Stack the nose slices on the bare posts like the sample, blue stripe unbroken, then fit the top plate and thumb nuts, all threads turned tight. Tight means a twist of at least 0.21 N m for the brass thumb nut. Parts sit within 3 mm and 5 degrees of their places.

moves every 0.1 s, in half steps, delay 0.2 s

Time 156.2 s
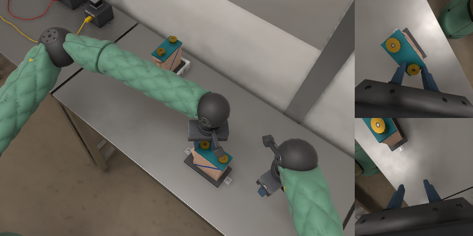C560 R570716318500600500583500555050e566652191 L527724353500600500402500478040e414676412

L498494500500388500500
L496496499500388500500e506484493
L496498499500386500500
L496496499500386498500e504478491
L498498500498384500500
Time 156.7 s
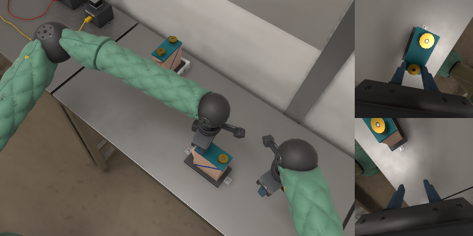C560 R570716318500600500583500555050e566652191 L527724353500600500467500406040e414669410

L498494502498382500500e504478491
L498498500500382500500
L496496499500382500500e507472487
L496498499500380500500
L498496500500382498500e506470485
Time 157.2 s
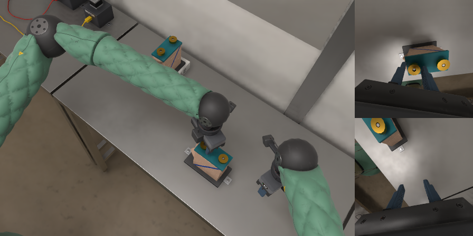C560 R570716318500600500583500555050e566652191 L527724353500600500566500425040e413661408

L498496500500380498500
L496496499500380500500e508468481
L496496499500380500500
L496496499500382500500e509468479
L498496500500388500460
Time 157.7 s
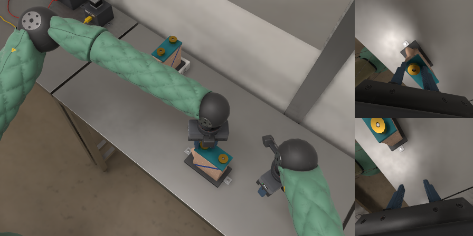C560 R570716318500600500583500555050e566652191 L527724353500600500598500521040e412651404

L498496502500422498500
L496498499500468498500
L496498501
hold
hold
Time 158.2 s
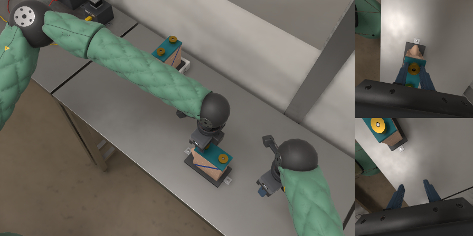C560 R570716318500600500583500555050e566652191 L527724353500600500564500577029e411646402

L496498501500548500500e513526507
L496498501500596500500
L496498501500620500500e514554518
L496498501500622500500
L496498499500620500500e515550514
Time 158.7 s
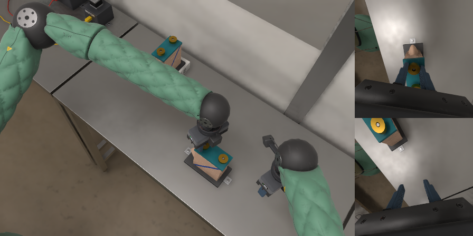C560 R570716318500600500583500555050e566652191 L527724353500600500594500533029e412651404

L496498499500622500500
L496498499500622500500e516548512
L496498499500620500500
L496498499500618500500e514548509
L496498501500618500500
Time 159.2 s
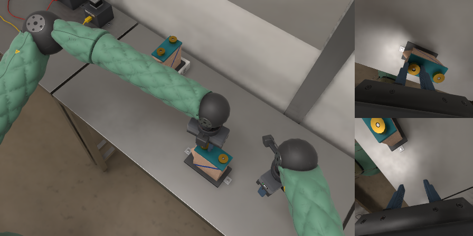C560 R570716318500600500583500555050e566652191 L527724353500600500575500434029e413661408

L496498499500614500500e513540505
L496498501500614500500
L496498499500616500500e514536503
L496498499500614500500
L496498499500614500500e516536502
